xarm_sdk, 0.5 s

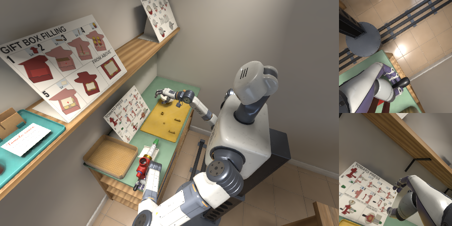R 534 -289 1138, 61 0 -79, 79 -5 61, 51, tips 15 14 124, 23 80 125, 6 80 125, -10 40 66, -21 39 60. L 452 215 845, 78 19 -60, 62 -4 79, 14, tips 20 -32 124, 24 -61 125, 6 -60 125, -10 -43 56, -22 -42 51. Base. Camera 196 510 1891, 21 -67 -72, -93 -36 6
right.set_servo_cartesian([534.2, -289.5, 1138.1, 142.4, -1.7, 87.8])
right.set_gripper_position(448)
right.move_thumb(14.6, 14.2, 124.3)
right.move_index(23.5, 79.6, 125.5)
right.move_middle(6.1, 79.9, 125.1)
right.move_ring(-9.7, 40.0, 65.8)
right.move_little(-21.0, 38.8, 59.8)
left.set_servo_cartesian([451.8, 215.1, 844.9, 127.4, -8.5, 97.4])
left.set_gripper_position(121)
left.move_thumb(20.2, -32.0, 124.3)
left.move_index(24.4, -61.1, 125.3)
left.move_middle(5.9, -60.3, 125.3)
left.move_ring(-10.3, -42.7, 56.2)
left.move_little(-21.9, -41.6, 50.8)
base.move(0.0, 0.0, 0.0)

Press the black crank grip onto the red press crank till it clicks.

right.set_servo_cartesian([534.5, -292.3, 1137.1, 142.4, -1.8, 87.8])
right.set_gripper_position(447)
right.move_thumb(14.1, 13.6, 124.4)
right.move_index(23.4, 80.1, 125.6)
right.move_middle(6.2, 80.5, 124.5)
right.move_ring(-9.8, 39.8, 66.1)
right.move_little(-20.8, 38.7, 59.8)
left.set_servo_cartesian([451.1, 223.7, 845.3, 127.4, -7.6, 96.8])
left.set_gripper_position(2)
left.move_thumb(19.0, -64.0, 110.2)
left.move_index(21.4, -44.3, 119.1)
left.move_middle(4.8, -44.6, 117.6)
left.move_ring(-10.7, -42.2, 55.8)
left.move_little(-21.3, -41.1, 51.6)
base.move(0.0, -0.4, -0.1)
